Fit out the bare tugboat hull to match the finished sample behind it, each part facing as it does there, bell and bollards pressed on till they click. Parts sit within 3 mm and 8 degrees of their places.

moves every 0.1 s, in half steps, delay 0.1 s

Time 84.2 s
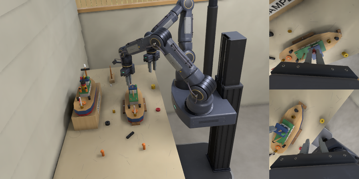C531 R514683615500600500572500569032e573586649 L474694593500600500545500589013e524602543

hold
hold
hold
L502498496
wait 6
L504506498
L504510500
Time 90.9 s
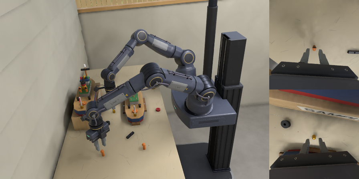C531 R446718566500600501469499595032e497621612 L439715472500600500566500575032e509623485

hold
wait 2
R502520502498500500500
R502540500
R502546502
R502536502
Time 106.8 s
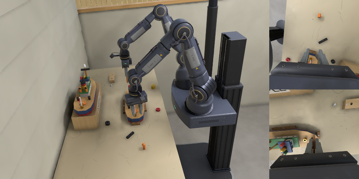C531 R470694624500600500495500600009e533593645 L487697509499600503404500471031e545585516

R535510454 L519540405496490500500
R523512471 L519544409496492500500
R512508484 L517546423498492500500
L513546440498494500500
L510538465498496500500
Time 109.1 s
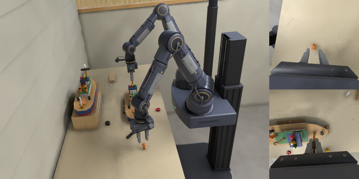C531 R478696613500600500495500600009e534592643 L493715480499600500408500461031e533593504

R500510500 L504538500
R500508500 L502538500
R502508500 L502532500
R502508500 L502522502
R502510500 L502512502
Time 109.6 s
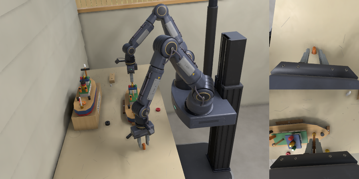C531 R478699613500600500495500600009e532593643 L493724480500600500408501461031e526598502

R502512502
R502512502
R502510500
R502508500
R502506500
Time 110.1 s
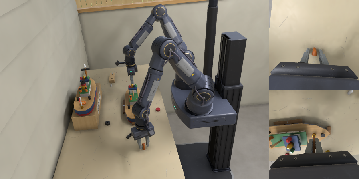C531 R478702613500600500495500600009e530593643 L493726480500600500408500461031e525599502

hold
hold
R502500502500500500515 L502498500500500500469
hold
hold
R502500500
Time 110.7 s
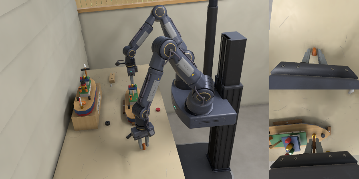C531 R478703613500600500495500600018e530594643 L493725480500600500408501461018e525598502

hold
hold
hold
hold
hold
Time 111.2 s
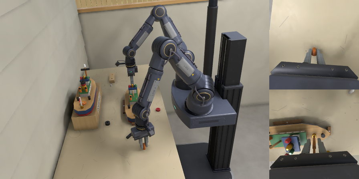C531 R478703613500600500495500600024e530594643 L493725480500600500408500461016e525598502

hold
R502476500 L501476506500504500500
R502454502 L499452512500514500500
R504440502 L499440526500534500500
R502434500 L499438538500552500500
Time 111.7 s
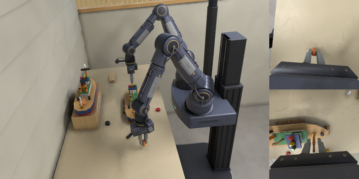C531 R478697613500600500495500600024e533592643 L493719482500600500405500469016e528595503

R500432498 L498444547500562500500
R504430502500498500500 L496452553500566500500
R519432510500488500500 L497458557500568500500
R537444522500474500520 L497462557500566500500
R563476537500458498500 L497466557500566500500
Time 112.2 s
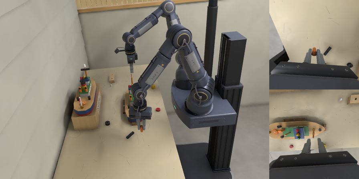C531 R480679614500600500489500599024e543588645 L492706495500600500404500527016e541588505

R580514549502444498500 L495470557500566500500
R585542552502438500500 L495472561500568500500
R580558547500442500500 L495474561502566500500
R574570544500444500500 L495476559502566500500
R567578540500446500500 L495478559500568500500
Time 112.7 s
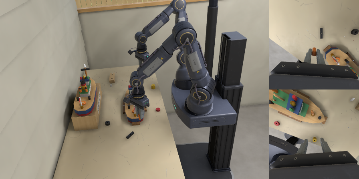C531 R500687626500600500442500582044e561586648 L490698511500600500437500578016e547586505

R559584535500450500500 L497480559500566502500
R552588530502454500500 L495482561500566500500
R537584522502462500500 L495484559500566500500
R526576515500470500500 L495486561500566500500
R517560508500480500500 L497488561502566500500
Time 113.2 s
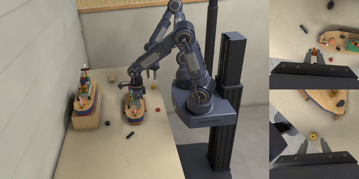C531 R513710634500600500414500551044e557587649 L488693527500600500495500600016e547586507

R508540503500490500500 L497490559502566500500
R504520500 L497490559500566502500
L495492561500564502500
L497494561500564500500
L495496561500568500500
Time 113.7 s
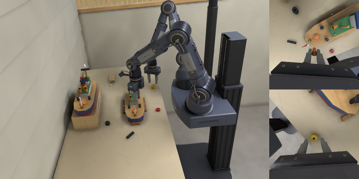C531 R515718635500600500411500545044e547590651 L487691544500600500554500584016e543587510

L495500561502568500500
L497504561502566500500
L497508559500566502500
L497514557500564502500
L496520551500558500500
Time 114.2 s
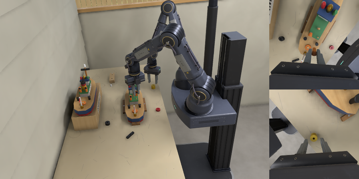C531 R515717635500600500411500545044e547590651 L486692560500600500593500536016e535590515

L497526539502548500500
L499532526502534502500
L502530514500516502500
L503518506
hold
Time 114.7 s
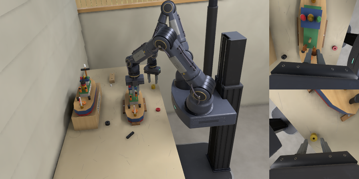C531 R515717635500600500411500545044e547590651 L485700568500600500600500505016e527595520

hold
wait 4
L502500496
hold
L502498498
hold
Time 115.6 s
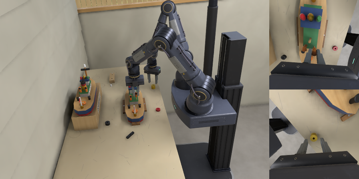C531 R515717635500600500411500545044e547590651 L485700568500600500600500505016e527595520

hold
hold
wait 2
R502520498 L502506500504500500500
R503542496500500502500 L502510502508500501500
R503544496 L500512500
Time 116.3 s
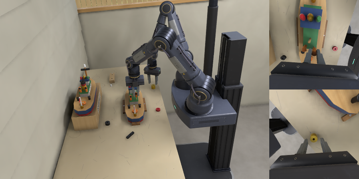C531 R515721635500600500411500545044e545590651 L485701568500600502600500505016e527595520

R502534498 L502508500
R502518500 L502508498
L502508498
L502508498
L502508500
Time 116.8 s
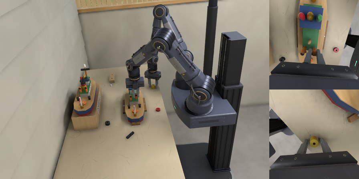C531 R515727634500600500411500545044e535594650 L485704568500600504600500505016e525596520

L502508500
L502506500
hold
L502500498
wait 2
R502500498500500500472 L502500498500500500512
hold
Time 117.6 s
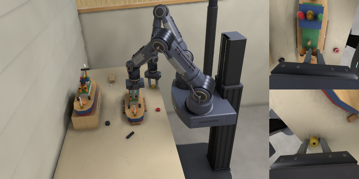C531 R515727634500600500411500545044e535594650 L485705568500600504600500505016e525597520

hold
hold
hold
hold
hold
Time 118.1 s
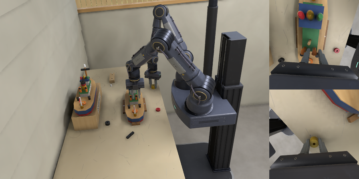C531 R515727634500600500411500545028e535594650 L485705568500600504600500505028e524597520

hold
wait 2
R500474498 L504470500
R497448494 L502442496500496500500
R494424483 L499442474500478500500
R486414469 L494464450500460500500
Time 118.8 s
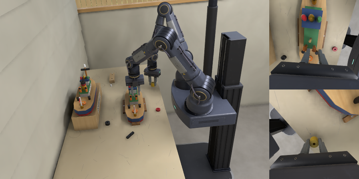C531 R514720634500600500411499545028e542591651 L485698568500600504600500508028e527595518

R474410453 L490478437500444500500
R467416440 L490484435500436500500
R459428426 L490488433500432498500
R456440421 L490492435500434498500
R452450417 L490496437498434498500
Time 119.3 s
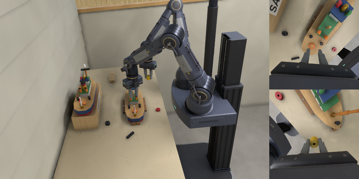C531 R505698619500600500411499545028e556586648 L482693551499600503581499559028e535590512

R451458413 L492498436498436500500e516492498
R449468411 L492502436500436500500
R446474406 L490504435500432498500
R446484406 L490508435500432498500
R447490410 L490512435498434498500
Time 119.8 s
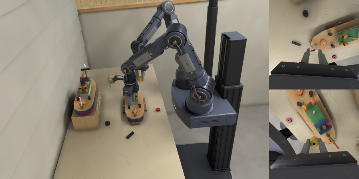C531 R491689595500600500411500545028e541588642 L478693534499600501530499595028e539589510

R454500421 L493518438500436498500
R462508432 L493522438500434500500
R475516457 L493530440500434500500
R485520474 L493538442500434498500
R495514489 L492550447500434498500
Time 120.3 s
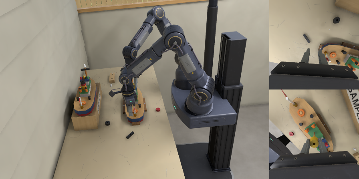C531 R481691578500600500411500545028e525594631 L476700517499600501469499595028e536590509

L494560452500436500500
R502498502 L498568464500442500500
L499570474500448500500
L498560486500466500500
L500544496500482500500
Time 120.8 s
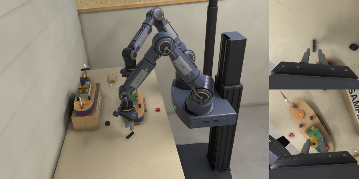C531 R480692577500600500411500545028e523594630 L474717507500600500425500566028e525597511

L502524500
hold
hold
hold
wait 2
L500498502
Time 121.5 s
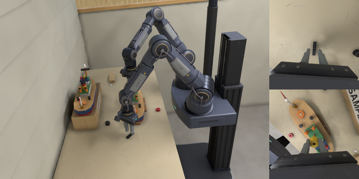C531 R480692577500600500411500545028e523594630 L474722507500600500422500563028e520600512

hold
hold
L502498502
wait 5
R500506502 L502514500498498502500
R500512502500500498500 L502530500
R500512502 L502532500
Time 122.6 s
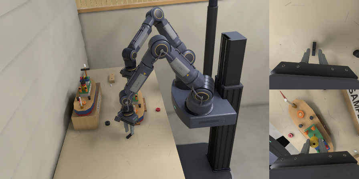C531 R480693577500600500411500545028e523595630 L474724507500600500422500562028e520601512

R502508500 L502524500
R502510500 L504512500
R502510500 L504504500
R502506502
hold
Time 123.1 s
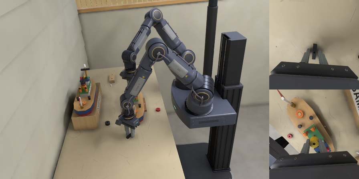C531 R480696577501600500411501545028e521596629 L474729507500600500421500562028e517604512

hold
hold
R502510500
R502524500
R502536500
R502538502
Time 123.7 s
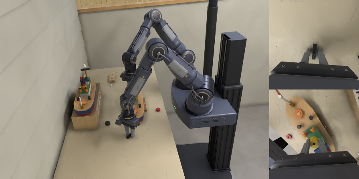C531 R480700577501600500411501545028e520597629 L474729507500600500421500562028e517604512

R502534502
R502524500
R502514500
R502508500
hold
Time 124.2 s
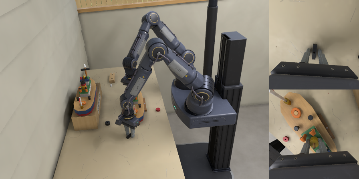C531 R480707577501600500411501545028e516599627 L474729507500600500421500562028e517604512

R502502502
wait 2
R502502502502502500511 L500498500500500500472
hold
R502502502500500500500
hold
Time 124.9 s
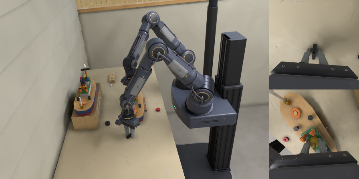C531 R480707577500600501411500546028e516599626 L474729507500600500421500562028e516604512

hold
hold
hold
hold
R502476500 L502474504
R502454500 L503448508
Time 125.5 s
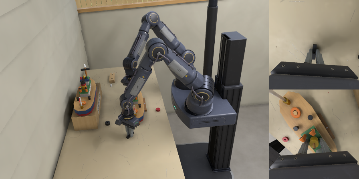C531 R480707577501600501411500545039e516599626 L474728507500600500421500562012e516604512

R502438502 L504424516500506500500
R500436504e522486519 L503412526500512500500
R498436516500506500500 L503410542500514500500
R496436535500514500489 L503414556500516498500
R491442563500526500500 L502420570500518498500
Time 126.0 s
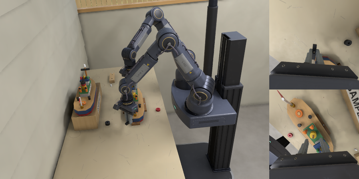C531 R479691579500600500412500548039e523595631 L474707514499600500427500568012e529593514

R487450590500538500500 L503426578500520500500
R486464602500542500500 L504438586500520500500
R485474607500544500500 L505446590500522500500
R483482607500544500500 L505454594500522500500
R483486609502546500500 L506458598500522500500
